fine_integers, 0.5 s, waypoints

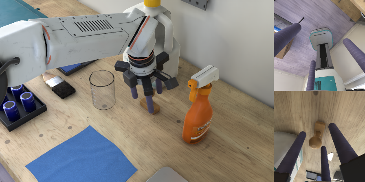R 698 -719 45, 12 -13 -98, -98 -15 -10, 66. L 511 -64 285, 0 0 -100, 0 -100 0, 116. Camera 57 -697 664, 74 1 -68, 1 -100 0
69819,-71936,4500,23583,-20310,2745,6638,51083,-6410,28464,-31397,-22,22,11600

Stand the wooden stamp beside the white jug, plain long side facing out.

69143,-71105,9428,23599,-20289,2752,6638,51107,-6386,28463,-31410,-27,1,11600
